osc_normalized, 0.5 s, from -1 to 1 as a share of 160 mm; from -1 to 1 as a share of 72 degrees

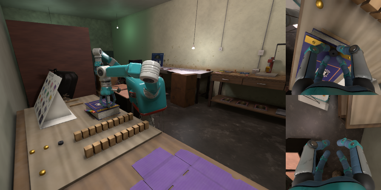R 389 -291 203, -1 0 -100, 89 -46 0, 28, tips 0 -21 123, 21 0 123, 0 21 124, -21 0 123. L 385 306 88, 0 0 -100, -6 100 0, 26, tips 0 20 123, 20 0 123, 0 -20 123, -20 0 123. Base. Camera 452 1148 410, -32 -90 -30, -94 34 -1

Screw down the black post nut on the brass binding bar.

[0.000, 0.000, 0.000, 0.000, 0.000, 0.000, 0.55, 0.000, 0.000, 0.000, 0.000, 0.000, 0.000, 0.000, 0.000, 0.000, 0.000, 0.000, 0.000, -0.001, -0.001, -0.021, 0.000, 0.000, 0.259, 0.94, 0.000, -0.046, 0.004, -0.053, 0.000, 0.001, 0.000, 0.039, 0.001, 0.036, 0.000, 0.001, 0.000, 0.000, 0.000]
